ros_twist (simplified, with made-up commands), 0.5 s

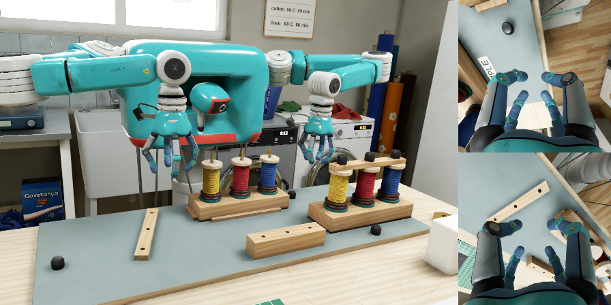R 373 -163 157, -1 -1 -100, 6 100 -1, 56, tips 0 -35 123, 35 0 123, 0 35 123, -35 0 123. L 280 290 114, 0 0 -100, -84 -54 0, 35, tips 0 24 123, 24 0 123, 0 -24 123, -24 0 123. Base. Camera 1123 -358 422, -88 39 -28, 39 92 5

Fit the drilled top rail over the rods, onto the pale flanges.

right_twist: {linear: {x: 0.027, y: -0.079, z: -0.115}, angular: {x: 0.01, y: 0.01, z: 0.71}}
right_gripper: {position: 0.056}
right_thumb: {thumb_x: 0.000, thumb_y: 0.000, thumb_z: 0.000}
right_index: {index_x: 0.000, index_y: 0.000, index_z: 0.000}
right_middle: {middle_x: 0.000, middle_y: 0.000, middle_z: 0.000}
right_ring: {ring_x: 0.000, ring_y: 0.000, ring_z: 0.000}
left_twist: {linear: {x: 0.000, y: 0.000, z: 0.000}, angular: {x: 0.00, y: 0.00, z: 0.00}}
left_gripper: {position: 0.035}
left_thumb: {thumb_x: 0.000, thumb_y: 0.000, thumb_z: 0.000}
left_index: {index_x: 0.000, index_y: 0.000, index_z: 0.000}
left_middle: {middle_x: 0.000, middle_y: 0.000, middle_z: 0.000}
left_ring: {ring_x: 0.000, ring_y: 0.000, ring_z: 0.000}
cmd_vel: {linear: {x: 0.000, y: 0.000}, angular: {z: 0.000}}
